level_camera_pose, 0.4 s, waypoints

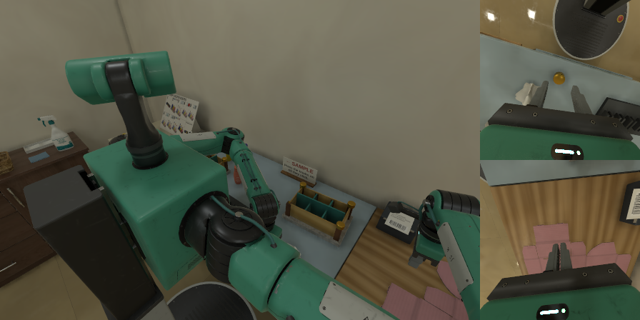R 443 592 337, 0 100 1, 62 -1 78, 4. L 46 708 477, 0 100 1, -79 -1 61, 48. Base. Camera 772, -3 56 83, 100 6 0
R611648334500600501562499578004 L512677369500600501421499561048 B500500500

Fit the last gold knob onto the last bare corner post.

R611648334500600501562499578007 L512690369501600502421500561048
